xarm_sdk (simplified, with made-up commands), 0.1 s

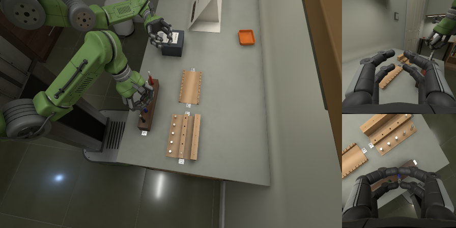R 415 -38 157, 27 -21 -94, -62 -78 0, 0, tips 18 -8 130, 18 5 130, -18 9 132, -18 -8 131. L 477 251 190, 49 -87 0, -87 -49 0, 18, tips 18 17 147, 18 -17 147, -18 -17 147, -18 17 146. Base. Camera 561 -295 716, -7 37 -93, 100 6 -5
right.set_servo_cartesian([415.0, -38.4, 157.4, -179.9, -20.0, -38.4])
right.set_gripper_position(0)
right.move_thumb(18.4, -7.7, 129.8)
right.move_index(18.4, 5.4, 129.9)
right.move_middle(-18.4, 9.1, 131.6)
right.move_ring(-18.4, -8.5, 131.4)
left.set_servo_cartesian([477.1, 251.2, 189.6, 73.0, -89.7, 46.7])
left.set_gripper_position(118)
left.move_thumb(18.3, 16.9, 146.7)
left.move_index(18.4, -16.7, 146.6)
left.move_middle(-18.4, -16.7, 146.7)
left.move_ring(-18.4, 16.5, 146.3)
base.move(0.0, 0.0, 0.0)

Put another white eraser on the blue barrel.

right.set_servo_cartesian([415.2, -38.6, 154.9, -179.8, -20.0, -38.4])
right.move_thumb(18.4, -6.5, 129.0)
right.move_index(18.4, 3.3, 128.5)
right.move_middle(-18.4, 4.2, 129.0)
right.move_ring(-18.4, -3.6, 128.9)
left.set_servo_cartesian([477.1, 251.1, 189.6, 72.9, -89.7, 46.8])
left.set_gripper_position(116)
left.move_thumb(18.3, 17.0, 146.7)
left.move_index(18.4, -16.4, 146.5)
left.move_middle(-18.4, -17.0, 146.7)
left.move_ring(-18.4, 17.0, 146.1)
base.move(0.1, 0.1, 0.0)
